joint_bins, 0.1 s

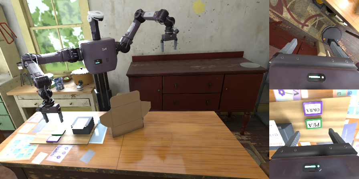R joints 114 75 -129 98 -73 3 -41, 428 -458 119, 0 0 -100, -46 -89 0, 94. L joints 2 143 -9 91 -83 54 89, 367 489 453, 0 0 -100, 0 -100 0, 110. Torso joints 864. Base. Camera 1502 -284 743, -84 33 -42, 40 92 -7

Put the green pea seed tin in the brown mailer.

123 127 127 126 133 127 128 217 128 128 128 128 128 128 128 255 128 128 128 128
